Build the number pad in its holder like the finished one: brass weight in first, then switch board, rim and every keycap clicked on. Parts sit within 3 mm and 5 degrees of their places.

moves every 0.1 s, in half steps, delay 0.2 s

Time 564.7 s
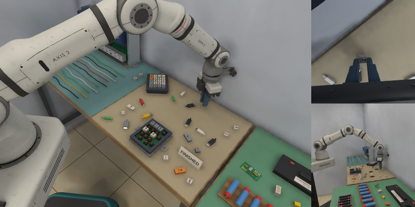C544 R556655414500600500537500407016e487545379

R426474438500422500500
R426492438499420501500
R429498441499418501500
R432500444500418500500
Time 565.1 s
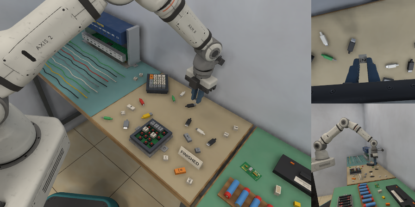C544 R543648404501600501576500435016e478527372

R433500445500420500500
R432500444499420501500
R430502442499418501500
R429504441500418500500
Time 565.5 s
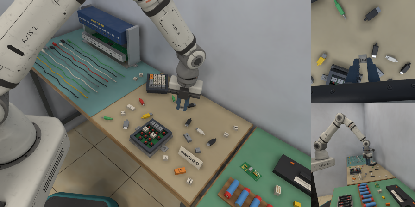C544 R526648390500600500600500498016e472517366

R426508438500420500500
R422514433500422500500
R421520435500428500500
R436522448500450500500
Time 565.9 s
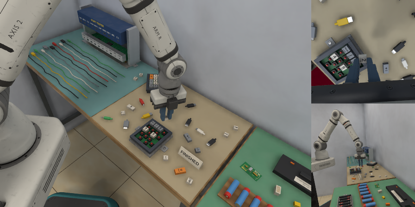C544 R510650377500600501584499555016e467511360

R458520465499472501500
R481514483499488501500
R494506494500496500500
hold
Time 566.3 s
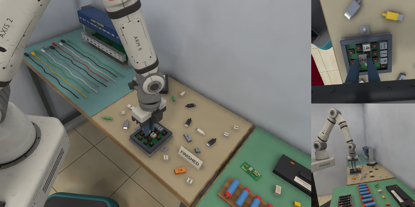C544 R500654369500600500567500574016e466509357

R500498500
hold
hold
R501506501
R501514501
